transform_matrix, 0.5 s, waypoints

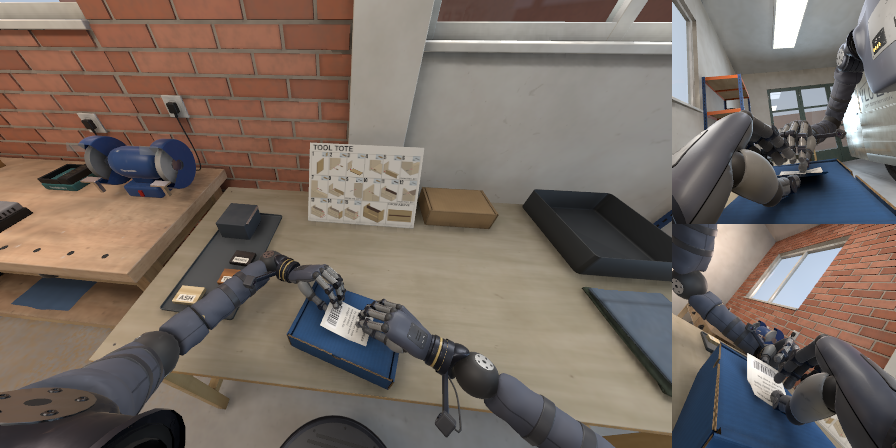R 355 -6 93, 28 74 -61, 21 57 79, 9, tips 16 36 123, 21 60 125, 4 60 125, -13 60 121, -27 63 109. L 383 77 107, -52 -75 -41, -17 56 -81, 19, tips 14 -27 125, 21 -61 125, 4 -60 125, -13 -61 122, -28 -63 110. Base. Head 11 43. Camera 130 16 616, 72 15 -68, 20 -98 0
right matrix: -0.938 0.206 0.278 0.355 0.346 0.571 0.744 -0.006 -0.006 0.795 -0.607 0.093; gripper: 0.009; thumb: 0.016 0.036 0.123; index: 0.021 0.060 0.125; middle: 0.004 0.060 0.125; ring: -0.013 0.060 0.121; little: -0.027 0.063 0.109
left matrix: -0.839 -0.168 -0.518 0.383 0.354 0.555 -0.753 0.077 0.414 -0.814 -0.406 0.107; gripper: 0.019; thumb: 0.014 -0.027 0.125; index: 0.021 -0.061 0.125; middle: 0.004 -0.060 0.125; ring: -0.013 -0.061 0.122; little: -0.028 -0.063 0.110
base: 0.000 0.000 0.000
head: 0.200 0.751

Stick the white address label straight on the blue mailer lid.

right matrix: -0.937 0.210 0.278 0.356 0.348 0.577 0.738 -0.007 -0.005 0.789 -0.615 0.086; gripper: 0.038; thumb: 0.014 0.007 0.127; middle: 0.004 0.061 0.125; ring: -0.013 0.061 0.122
left matrix: -0.868 -0.147 -0.473 0.396 0.320 0.563 -0.762 0.112 0.379 -0.813 -0.442 0.114; gripper: 0.015; thumb: 0.016 -0.030 0.125
